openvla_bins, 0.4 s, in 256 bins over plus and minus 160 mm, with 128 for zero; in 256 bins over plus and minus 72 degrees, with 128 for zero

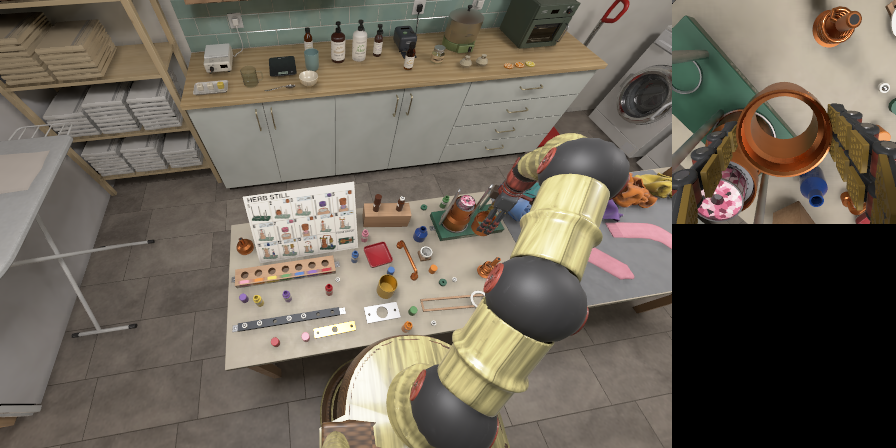R 563 -14 1056, 0 54 84, -46 75 -47, 79. Base. Camera 1895, 0 -53 -85

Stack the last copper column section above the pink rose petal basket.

107 73 125 128 127 127 132 128 128 128
